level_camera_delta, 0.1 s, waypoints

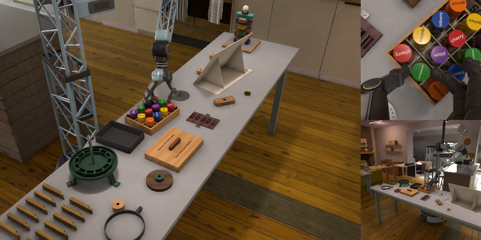R -89 1117 1714, 1 92 -39, -99 -4 -14, 45, tips 0 -36 176, 30 97 176, 0 33 178, -30 97 175. Base. Camera 1194, 1 59 81, 100 -1 0

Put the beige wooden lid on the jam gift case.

R499480496500500500508t500497500i500520487m500504500r500520487 B500500500
